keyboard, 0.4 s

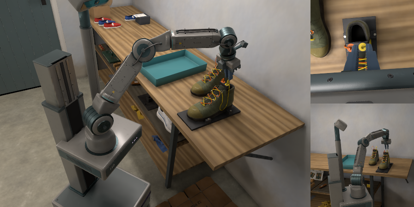R 383 588 964, 30 94 17, 48 0 -88, 13. Base. Camera 820, 2 62 78, 100 -4 0

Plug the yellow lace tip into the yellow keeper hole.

> w1 x13
